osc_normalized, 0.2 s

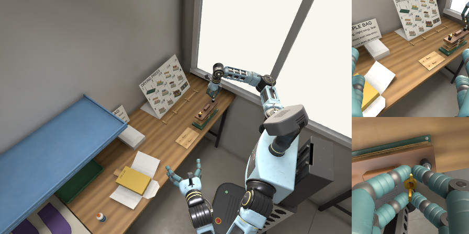R 454 -427 190, 6 -2 -100, -43 -90 -1, 0, tips 19 -6 130, 19 8 130, -19 6 130, -19 -8 130. L 394 237 404, 58 -75 -32, -79 -61 -1, 112, tips 19 66 131, 19 -66 131, -19 -66 131, -19 66 131. Base. Camera 260 596 1231, 26 -56 -78, -92 -40 -1

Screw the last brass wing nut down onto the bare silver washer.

[-0.023, -0.063, -0.080, 0.026, 0.027, -0.050, 1.00, 0.000, -0.007, 0.005, 0.000, 0.000, 0.000, 0.000, 0.000, 0.000, 0.000, 0.000, 0.000, 0.001, -0.002, 0.000, 0.000, 0.000, 0.000, -1.00, 0.000, 0.000, 0.000, 0.000, 0.000, 0.000, 0.000, 0.000, 0.000, 0.000, 0.000, 0.000, 0.000, 0.000, 0.000]
